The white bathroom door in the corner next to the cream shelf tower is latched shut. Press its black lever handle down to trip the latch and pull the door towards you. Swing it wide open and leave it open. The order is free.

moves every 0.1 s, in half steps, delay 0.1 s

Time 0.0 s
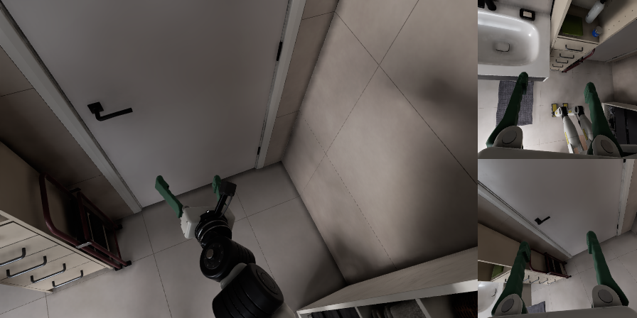C562 R481672324463548580591537520124e558654209 L280672207500582557595483525124e271621087

hold
R494518510493500503500
R483544525483500509494
R471566541476502513500
R462578552470506515487
R455580557472512516500
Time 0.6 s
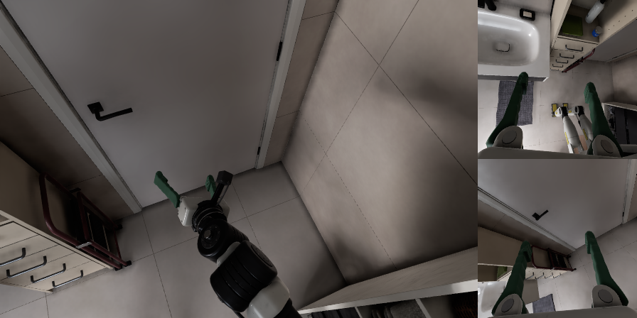C562 R476683331460556573588546513116e557655219 L280672207500582557595483525124e271621087

R451574559476516513482
R445564561480520514500
R442558563484524516481
R438552565486528515500
R434544568489532514480e427556608
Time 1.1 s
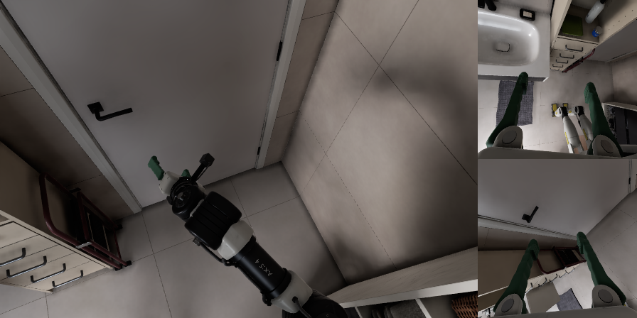C562 R461702348463564567579559487080e547669250 L280672207500582557595483525124e271621087

R429536569492532514500e416548601
R428528571496534514479
R429524569498534515500
R426520570499534513500e403518577
R426514573499536513500e401502572
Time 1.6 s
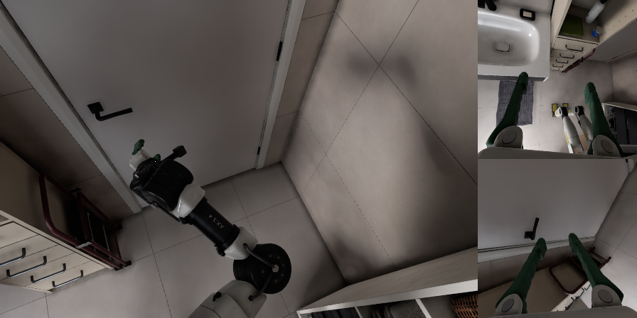C562 R441712367474565572562568461050e524683277 L280672207500582557595483525124e271621087

R428510574501534514500e399504561
R427508575501532514500e397508552
R429510576501532514500e393504546
R434512579501530514500e397506536
R440518581501528514500e400512527
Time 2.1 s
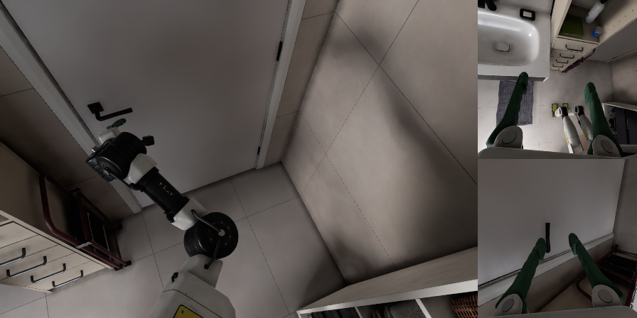C562 R421716387488564576537574444050e495684293 L280672207500582557595483525124e271621087

R456520574501522514500
R475524562501516510500
R492516542501510505500
R500506519
hold
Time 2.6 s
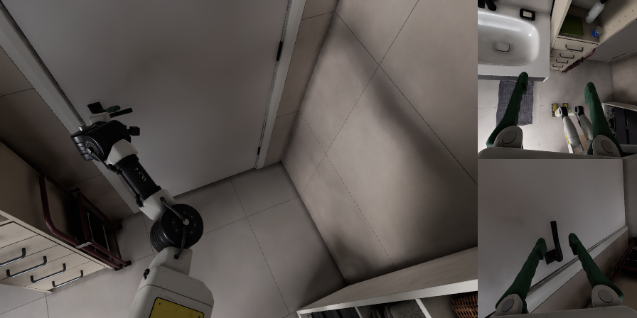C562 R412722403495565576521575438050e475686298 L280672207500582557595483525124e271621087

hold
R502498501502500501500
hold
R500502504
R500514523
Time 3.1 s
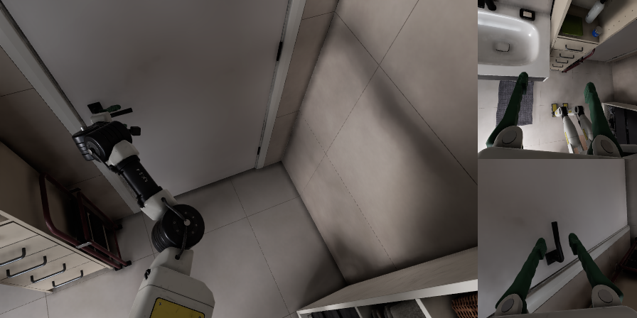C562 R412722403494564577521576438050e475686297 L280672207500582557595483525124e271621087

R499526541500500500495
R499534548
R499534548502500501493
R500530539
R499520530
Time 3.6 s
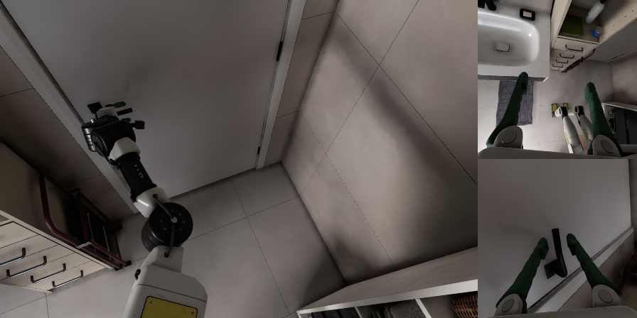C562 R412730414494564577520576438042e469686298 L280672207500582557595483525124e271621087

R500510516
hold
hold
R500498500500500500460
R500500500500500500460
R500500500500500500460
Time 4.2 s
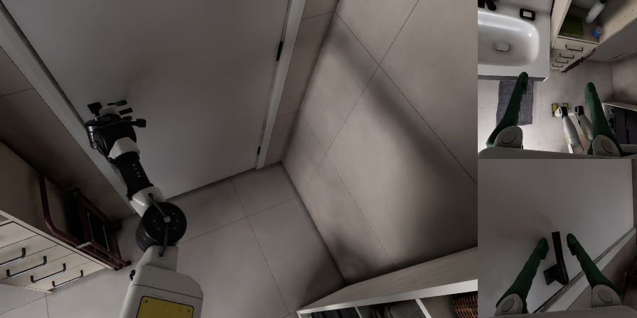C562 R412732417494564577520576438042e465686298 L280672207500582557595483525124e271621087

hold
R500498500500500500468
hold
hold
hold
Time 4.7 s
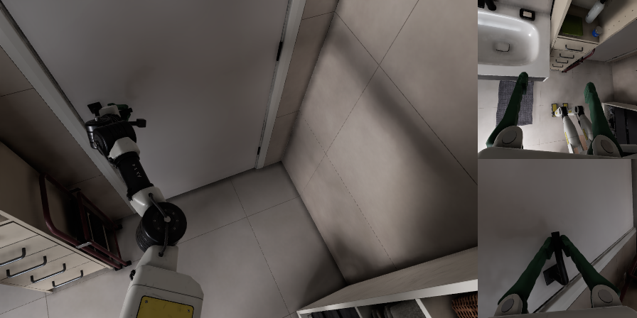C562 R412732417494564577520576438012e465686298 L280672207500582557595483525124e271621087

R500500500499500502500
R498510499495500513500
R496520500490500524500
R495530497487500530500
R491536495486500531500
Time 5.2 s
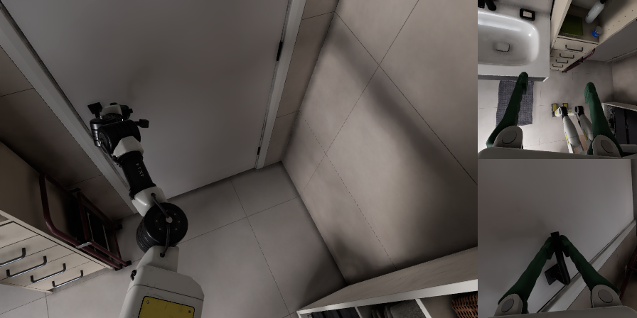C562 R411733417488566574513575436009e466686298 L280672207500582557595483525124e271621087

R490538494485500533500
R486538492485500533500
R485536491485500533500
R482536491483500532500
R480534490483500532500
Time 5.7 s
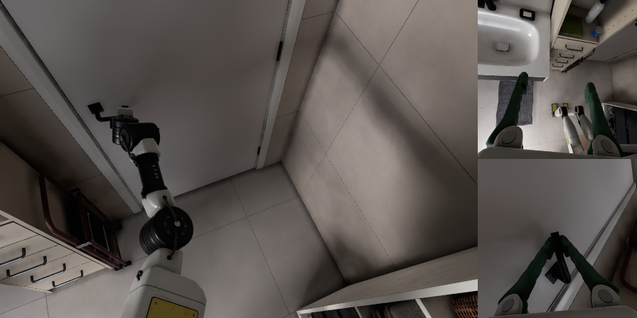C562 R409740416467567566491568427008e468690297 L280672207500582557595483525124e271621087

R477534488483500532500
R477532488483500532500
R477528488485500529500
R483520490491500515500
hold
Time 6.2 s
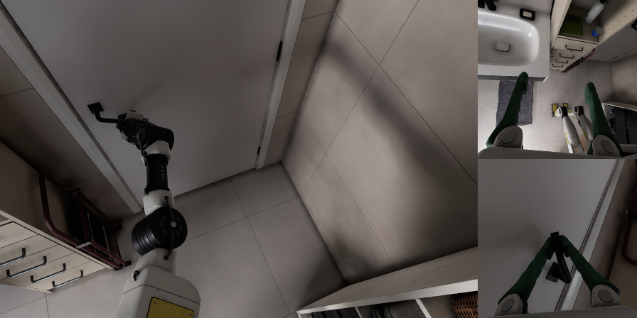C562 R405745415448562559473553420008e463690297 L280672207500582557595483525124e271621087

hold
R497512477495496501500
R505512464495492501500
R515512448497490501500
R521510441498490499500
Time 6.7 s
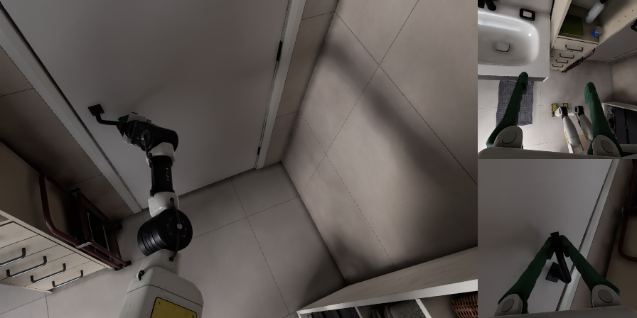C562 R406746412445562556474552418008e469693297 L280672207500582557595483525124e271621087

R532506435501488494500
R539502435504486486500
R545498436508486479500
R546494442513486475500
R547492449515488471500
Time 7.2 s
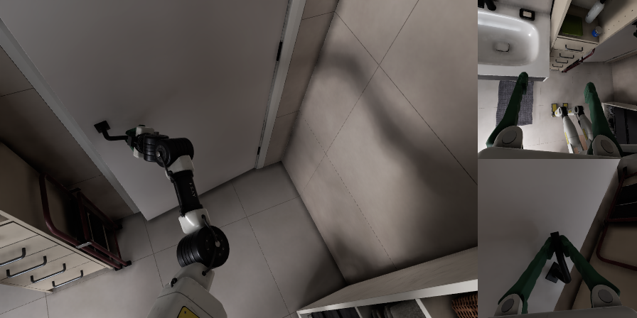C562 R417744397446564554489558420008e492703289 L280672207500582557595483525124e271621087

R543490456515488471500
R541488459516490473500
R542488460517490471500e557482475
R543486458517490471500
R546486458519488472500
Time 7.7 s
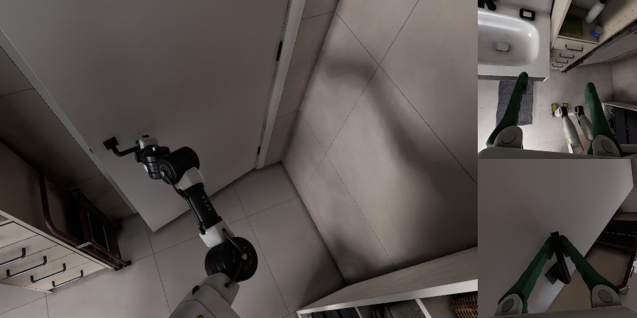C562 R430738385458567561514571431008e509700282 L280672207500582557595483525124e271621087

R552486452518486474500
R558486446517486475500
R567492438513484482500
R578500432509482489500
R585498432504482493500
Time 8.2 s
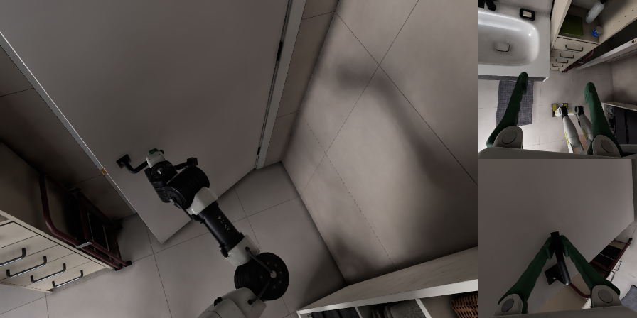C562 R445732372465565568538576447008e528694270 L280672207500582557595483525124e271621087

R586498435502482497500
R585498439501482498500
R588498443499482497500
R587498447499482497500
R584498452499484497500e523406437
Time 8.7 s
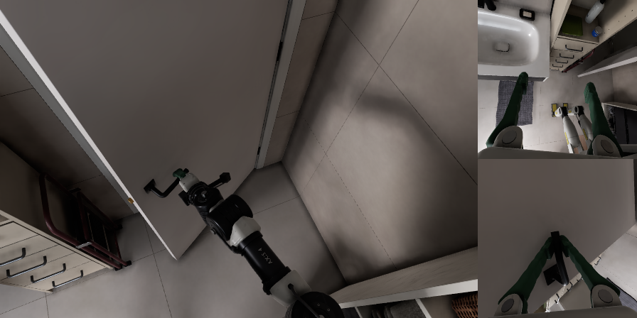C562 R467732354454563562548577457008e549670247 L280672207500582557595483525124e271621087

R577498460499486497500e513432452
R568498468499488497500e506448462
R557498475501490498500e501456470
R549498480501492498500e501470479
R537498485499494497500
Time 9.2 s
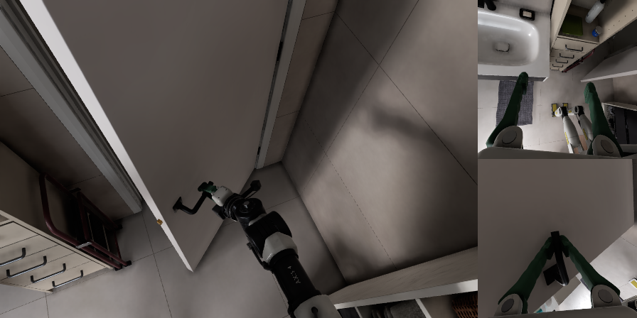C562 R487732343446564555554576465008e552651234 L280672207500582557595483525124e271621087

R527498490500496500536
R514496497500498500500
hold
hold
hold
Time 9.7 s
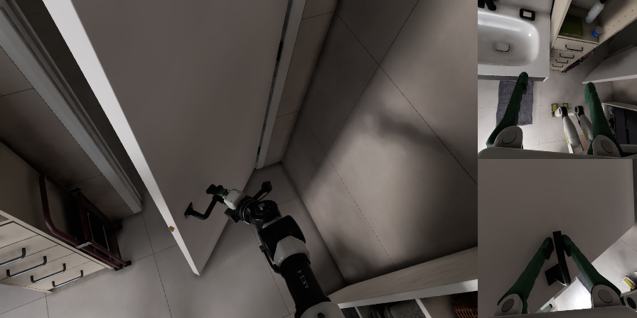C562 R493732341444564553556576467024e553648232 L280672207500582557595483525124e271621087

hold
R505500496
R518490481
R533480464
R545492443
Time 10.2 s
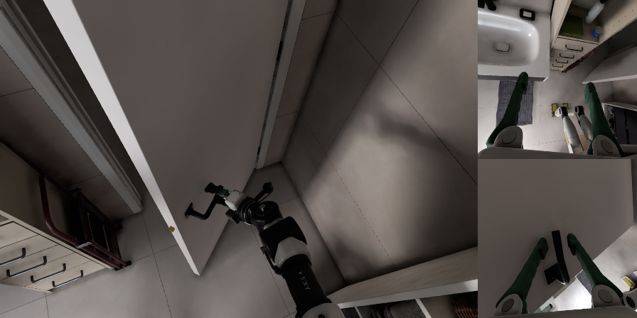C562 R495731339444564553556576466044e553646230 L280672207500582557595483525124e271621087

R550516427501498498500
R538544425505494491500
R518566427507490484500
R496578432507490476500
R480582439508490475496
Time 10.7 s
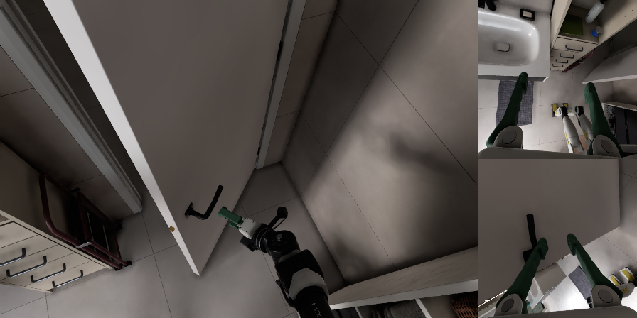C562 R505738321447566553562573471044e552637220 L280672207500582557595483525124e271621087

R466582445508490475500
R457582451507492476492
R448580458507494476500e508546530
R440578464507496476494e509558536
R434574470507496476500e506570545
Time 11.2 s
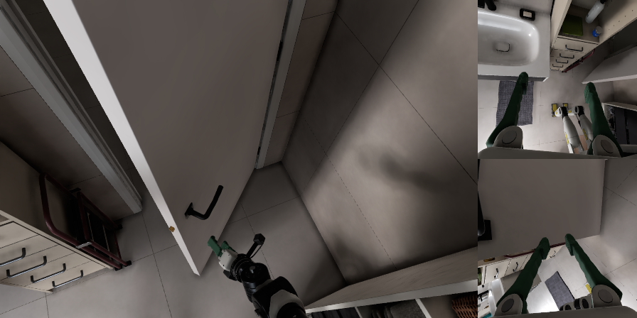C562 R495761306459573555580558482035e553643226 L280672207500582557595483525124e271621087

R431572475507496476495e503584550
R427570482507498476500
R425568485507500476494
R423564492507500476500
R423560501508500475495
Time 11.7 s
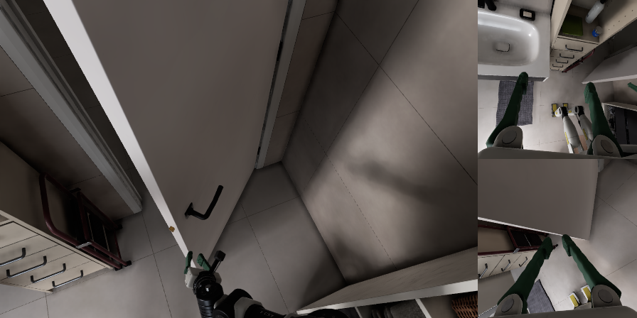C562 R476781300474576559591540488019e552669240 L280672207500582557595483525124e271621087

R425556509506500474500
R428554515506502474500
R428550527506504471500
R430550535505504468500
R439542552506504466500
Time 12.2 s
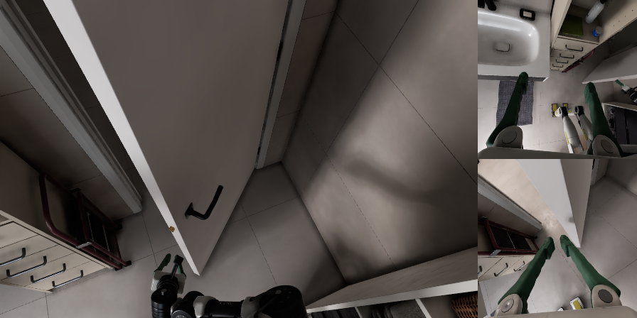C562 R455797303494577564598516490014e537705254 L280672207500582557595483525124e271621087

R452536565505506464500
R472528574505508464500
R492522577503510464500
R512512574502510466500
R529508564501510468500
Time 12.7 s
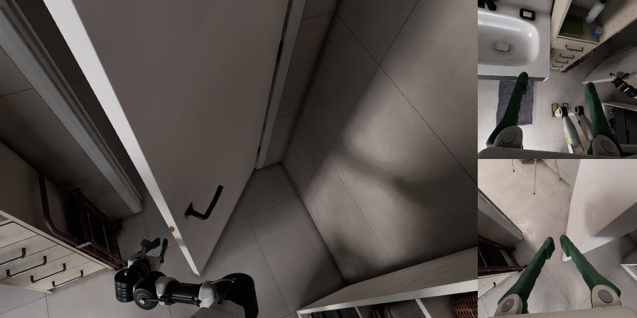C562 R444806321524571567597483484014e511728263 L280672207500582557595483525124e271621087

R537502552501510475500
R534500532500508481500
R526498515500504488500
R511498504
hold
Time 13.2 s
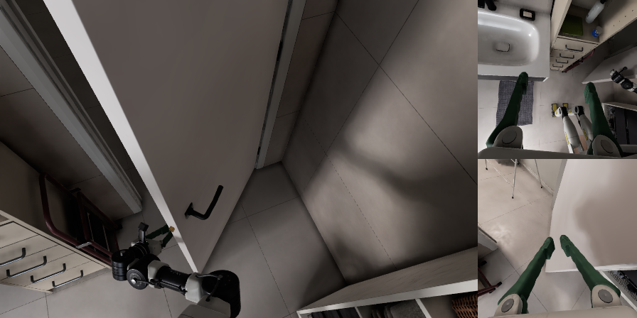C562 R452807332543564564590462476014e502732266 L280672207500582557595483525124e271621087

hold
R501502498500502500500
R514504492498506499500
R529508482497510498500
R541508473495516497500
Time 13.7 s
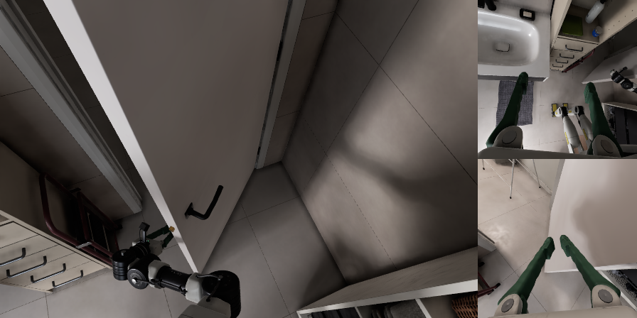C562 R453807332545564563589462475014e502732265 L280672207500582557595483525124e271621087

R553510466495520497500
R565512462493524496500
R581516453492526493500e524512468
R593520449491528495500e532508466
R596514452492530498500
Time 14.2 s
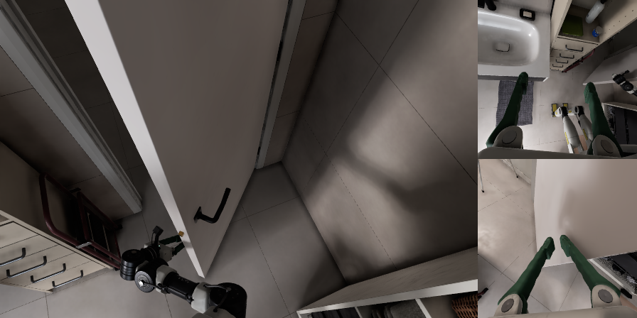C562 R469810322558565549581457460014e507736257 L280673207500582557595483525124e271621087

R599514454492528498500
R597512458494526499500
R600512462494524499500
R600510464494522499500
R601510467497522498500
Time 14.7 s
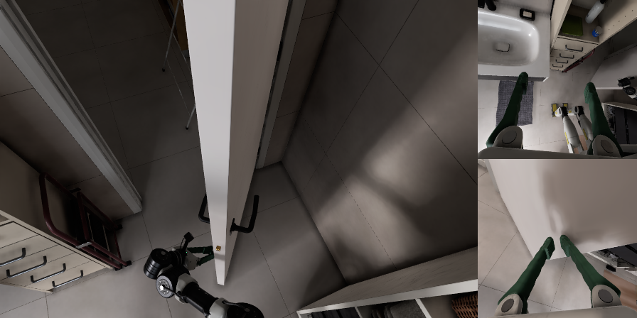C562 R496814310568568527568453444013e518738244 L280672207500582557595483525124e271621087

R601508472498520499500
R601506474498518499500
R604504478498516499500
R604502483500514500500
R603502484500512500500
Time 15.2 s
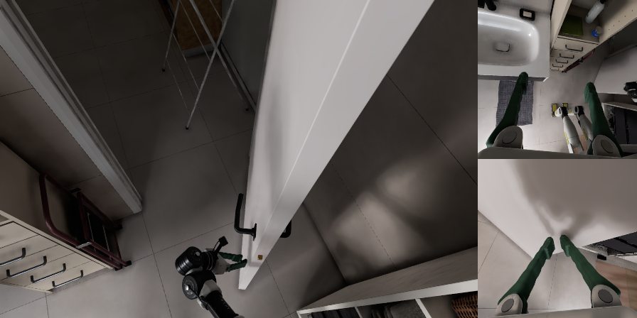C562 R525816303572568512557451434013e526739229 L280672207500582557595483525124e271621087

R603502487500510500500
R605500492503508499500
R604498494503508499500
R603496499503506499500e495510474
R603496503505504499500e491510480
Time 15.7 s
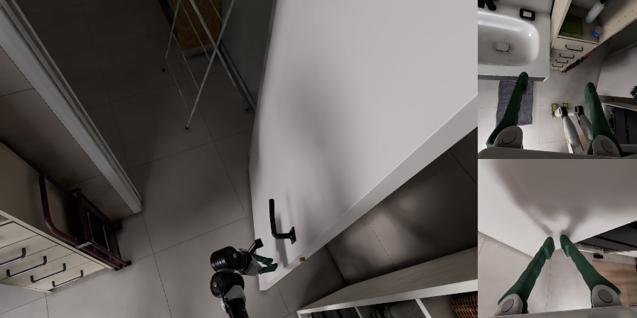C562 R554816300572569504550452428013e528740217 L280672207500582557595483525124e271621087

R603494508e494508487
R601492511505500499500e495506492
R596492515508498498500
R589490516508498498500
R583490517507496500500
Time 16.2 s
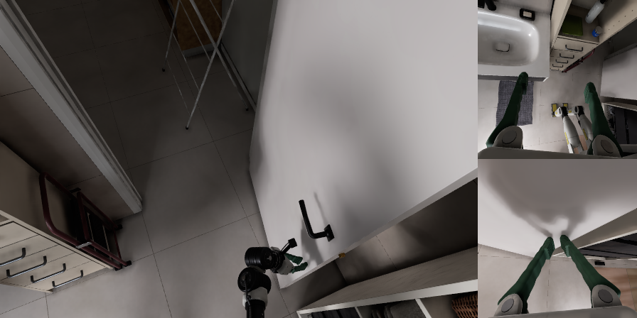C562 R583815301573568506548455425014e526743214 L280672207500582557595483525124e271621087

R577490520507494500500
R569490520507496500500
R563490519507496500500e500494519
R557492518507494500500
R551492516507494500500
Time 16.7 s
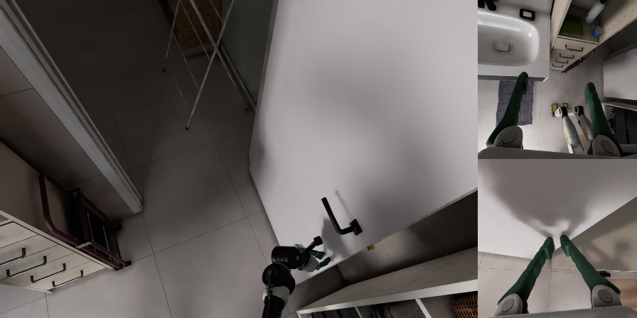C562 R604812306572568512551460424014e526741219 L280672207500582557595483525124e271621087

R546492516507494500500
R540492515
R534492513504496500500
R528494512504496500500
R521496508504496500500
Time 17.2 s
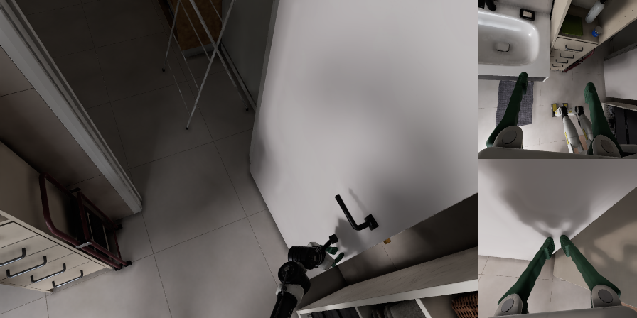C562 R616810310572567519554464424014e529738224 L280672207500582557595483525124e271621087

R511498504
hold
R500500500
hold
hold
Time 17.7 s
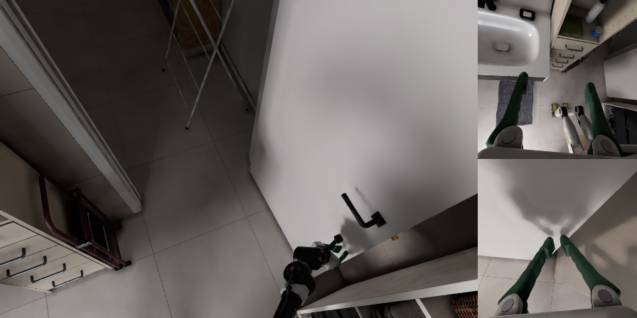C562 R619810311571567522556465425014e529737225 L280672207500582557595483525124e271621087

hold
R497498498
R482488491e495512476
R463478485500500500540
R447470475500500500540
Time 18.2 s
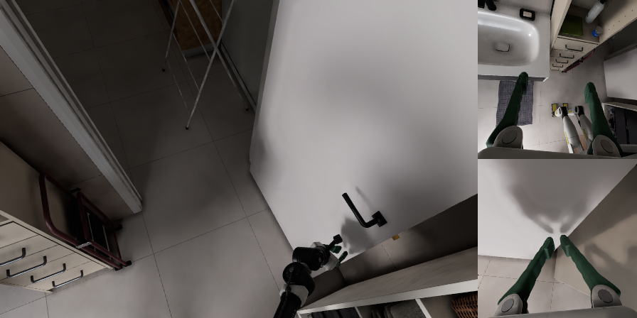C562 R617808311571567522556465425014e529738222 L280672207500582557595483525124e271621087

R440466471500500500540
R435464468500500500540
R432462469500502500540e495508441
R436464471500502500540e497506450
R441468474498500499540e502498457
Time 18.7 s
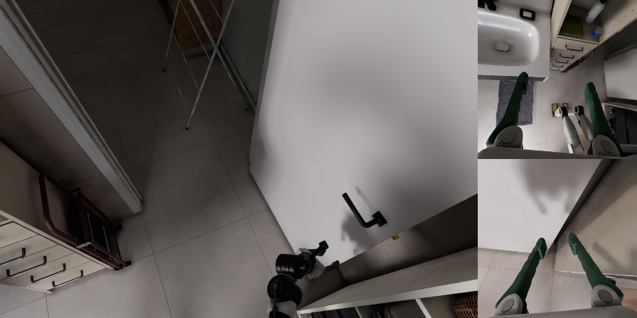C562 R600799303571567522556465424057e528741204 L280672207500582557595483525124e271621087

R451474478498500499540
R461478484500500500538
R478490489
hold
R500500500
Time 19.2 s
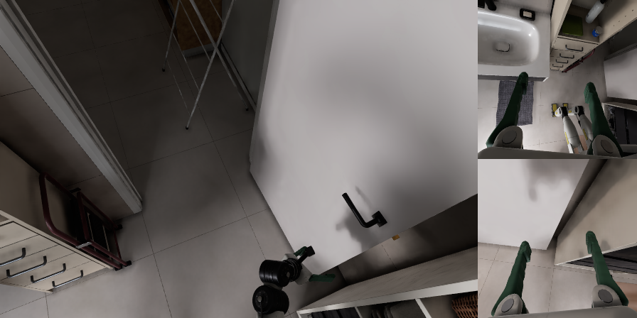C562 R588792297571567522556465425123e529740195 L280672207500582557595483525124e271621087

hold
hold
hold
hold
hold
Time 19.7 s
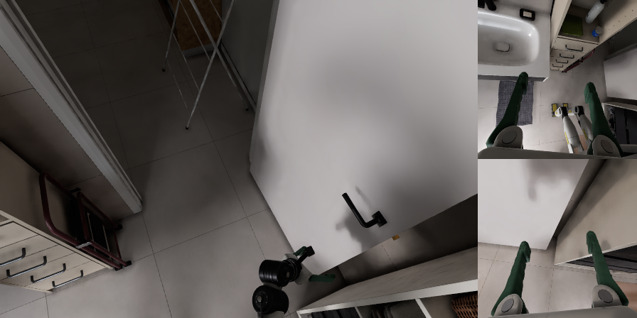C562 R588792297571567522556465425123e529740195 L280672207500582557595483525124e271621087

hold
hold
hold
hold
hold
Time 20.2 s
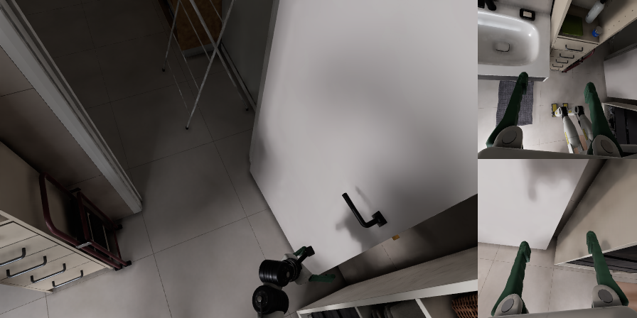C562 R588792297571567522556465425123e529740195 L280672207500582557595483525124e271621087

done
